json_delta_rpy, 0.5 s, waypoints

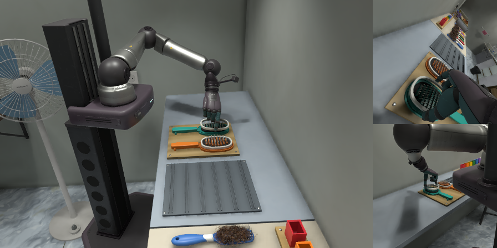R 408 166 45, -9 5 -100, 27 -96 -7, 55, tips 15 -1 125, 15 93 126, 6 45 63, -10 42 56, -22 42 51. Base. Camera 604 -876 647, -26 83 -49, 96 27 -6

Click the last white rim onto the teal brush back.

{"arm": {"position": {"x": -3.8, "y": 2.2, "z": -9.6}, "rotation": {"roll": 0.2, "pitch": -0.4, "yaw": 0.1}, "grip": 0.42, "thumb": {"thumb_x": -0.2, "thumb_y": 11.2, "thumb_z": 1.0}, "index": {"index_x": 0.5, "index_y": -11.9, "index_z": 0.9}, "middle": {"middle_x": 0.0, "middle_y": -0.5, "middle_z": 0.2}, "ring": {"ring_x": 0.4, "ring_y": -0.4, "ring_z": 0.4}, "little": {"little_x": 0.5, "little_y": 0.0, "little_z": -0.2}}, "base": {"forward": 0.0, "left": 0.1, "turn_left": 0.0}}
